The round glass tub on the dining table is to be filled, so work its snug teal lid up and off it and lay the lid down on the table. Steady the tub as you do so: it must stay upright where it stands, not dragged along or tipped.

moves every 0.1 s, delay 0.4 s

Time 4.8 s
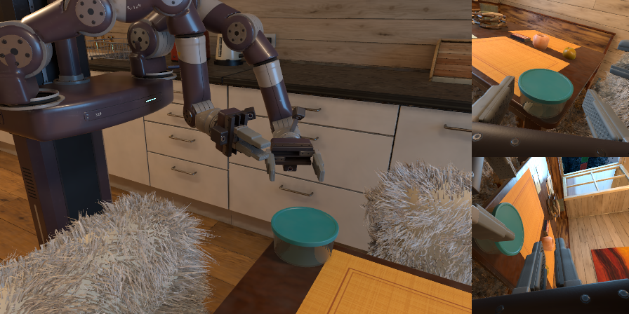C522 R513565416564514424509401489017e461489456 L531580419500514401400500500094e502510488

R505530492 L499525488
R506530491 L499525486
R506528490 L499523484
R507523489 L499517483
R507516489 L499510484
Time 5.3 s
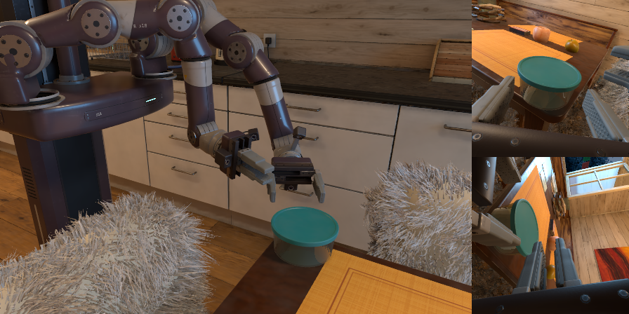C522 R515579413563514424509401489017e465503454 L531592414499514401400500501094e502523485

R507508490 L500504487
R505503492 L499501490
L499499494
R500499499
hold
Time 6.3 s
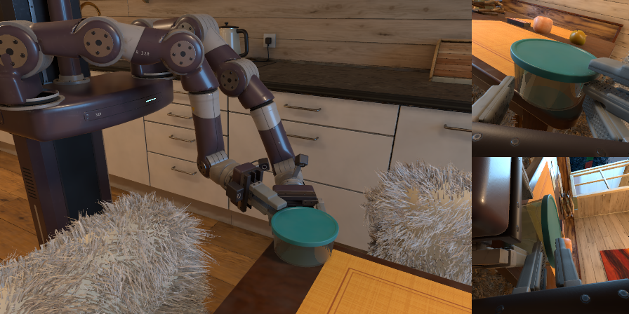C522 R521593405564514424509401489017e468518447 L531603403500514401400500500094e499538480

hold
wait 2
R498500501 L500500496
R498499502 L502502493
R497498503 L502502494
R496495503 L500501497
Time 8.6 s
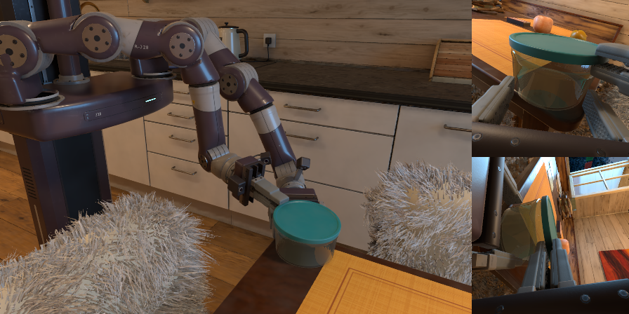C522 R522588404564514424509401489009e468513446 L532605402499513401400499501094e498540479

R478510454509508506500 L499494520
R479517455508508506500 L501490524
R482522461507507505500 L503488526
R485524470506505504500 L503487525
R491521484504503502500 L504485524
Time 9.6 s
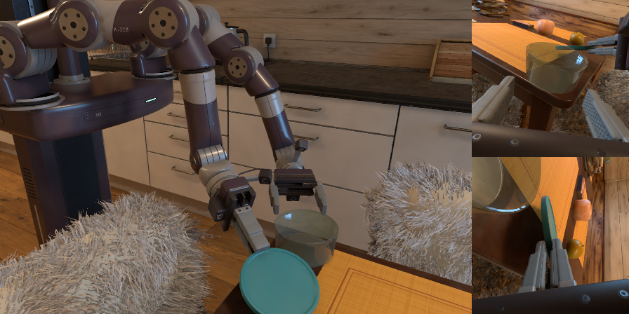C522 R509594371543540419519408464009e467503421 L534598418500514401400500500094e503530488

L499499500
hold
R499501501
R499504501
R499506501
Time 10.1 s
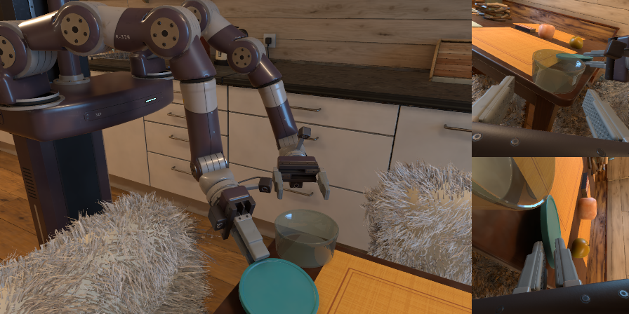C522 R509598371542541419519409464016e468507421 L536594424500514401400500500094e504525492

R499507501500500499504
R498508501
R498507500
R499505500
R499504500
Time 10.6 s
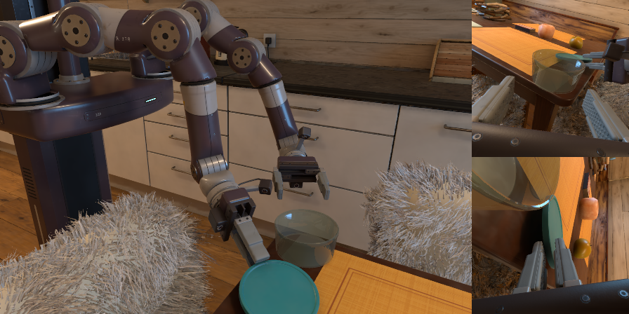C522 R509599371542541419519409464016e468508421 L536594424500514401400500500094e504525492

hold
hold
hold
hold
R498498503500499500504
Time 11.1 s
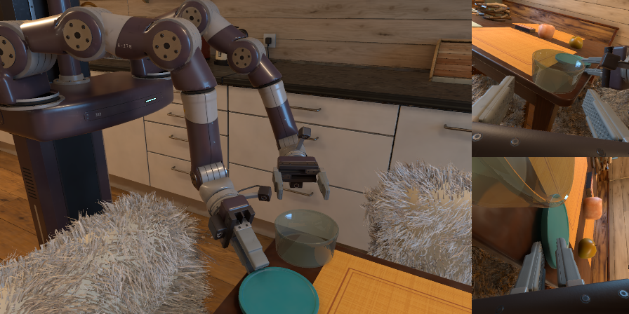C522 R509603371542540419518409464020e468512421 L536594424500514401400500500094e504525492

R496497505500500500507
R494496508
R493492511501500500512
R494484511
R494478510500500500521
R494470510
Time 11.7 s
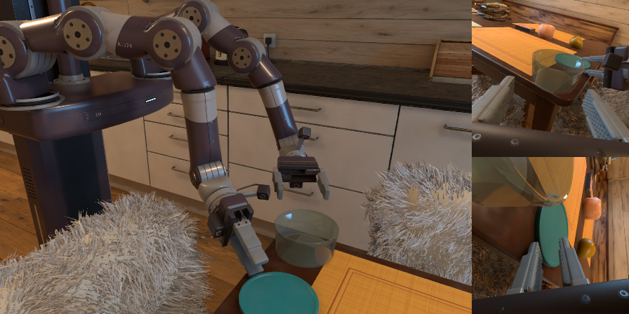C522 R508602372543540419518408464026e468512422 L536594424500514401400500500094e504525492

R494464510500500500522
R494462509
R494462508499501500513
R495467507499501500500
R497475505
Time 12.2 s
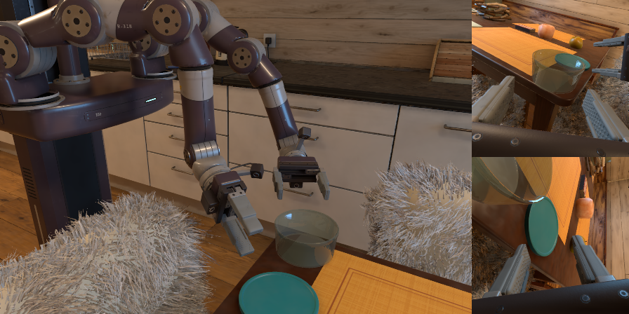C522 R505592379543541420519409464073e467502426 L536594424500514401400500500094e504525492

R498486502
R499494500
hold
hold
hold
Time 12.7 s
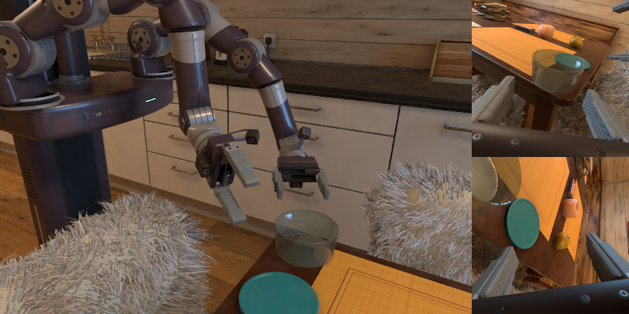C522 R503575382543541419519409464094e463485430 L536594424500514401400500500094e504525492

hold
hold
hold
hold
hold
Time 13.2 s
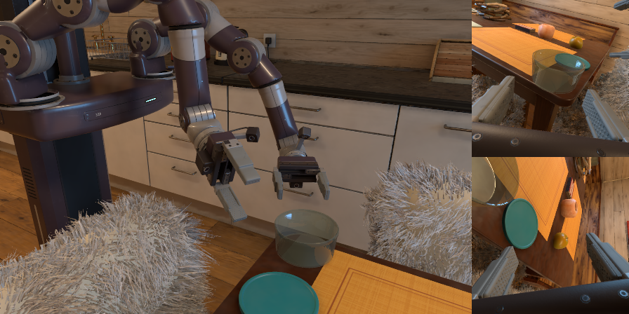C522 R503575382543540419519409464094e462484430 L536594424500514401400500500094e504525492

hold
hold
hold
hold
hold
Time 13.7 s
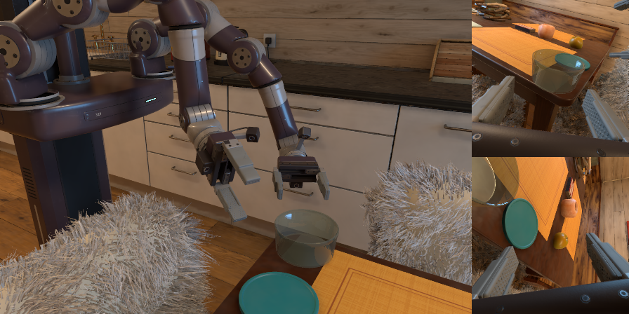C522 R503575382543540419519409464094e462484430 L536594424500514401400500500094e504525492

done
